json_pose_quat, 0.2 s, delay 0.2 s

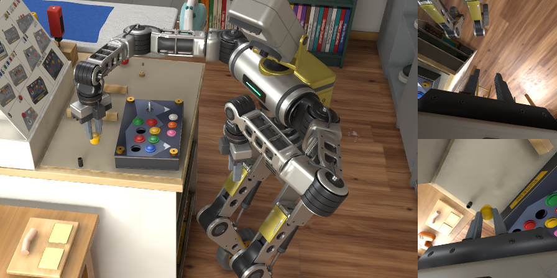R 533 -197 969, 1 0 -100, -95 -31 -1, 23. L 279 179 1016, 0 0 -100, 29 96 0, 34. Base. Camera 919 1088 2071, -40 -65 -65, -87 49 4
{"right": {"position": [0.533, -0.197, 0.969], "rotation": [0.002, -0.808, 0.589, -0.004], "gripper": 0.023}, "left": {"position": [0.279, 0.179, 1.016], "rotation": [0.000, -0.145, -0.989, 0.001], "gripper": 0.034}, "base": [0.000, 0.000, 0.000]}

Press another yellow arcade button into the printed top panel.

{"right": {"position": [0.451, -0.131, 0.989], "rotation": [0.001, -0.808, 0.589, 0.001], "gripper": 0.012}}
